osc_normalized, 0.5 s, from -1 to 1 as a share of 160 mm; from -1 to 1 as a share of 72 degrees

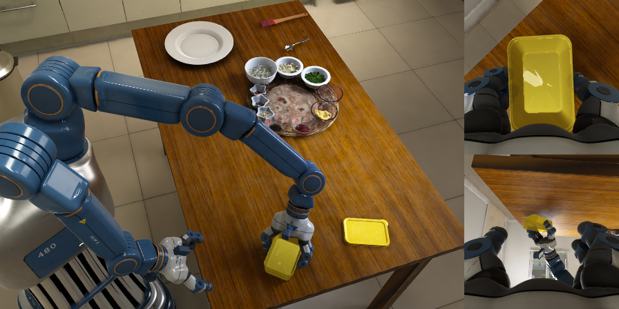R 453 199 864, 34 63 -69, -88 47 0, 95, tips 0 -60 116, 15 58 118, -15 58 118. L 564 398 791, 21 -52 -83, -93 -36 0, 70, tips 0 46 116, 15 -47 117, -15 -46 118. Camera 814 -61 1851, -43 44 -79, 71 70 1

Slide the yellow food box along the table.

[0.000, 0.000, 0.000, 0.000, 0.000, 0.000, -0.66, 0.000, 0.000, 0.000, 0.000, 0.000, 0.000, 0.000, 0.000, 0.000, -0.268, -0.297, -0.004, 0.001, -0.006, -0.375, 0.03, 0.000, 0.000, 0.000, 0.000, 0.000, 0.000, 0.000, 0.000, 0.000]
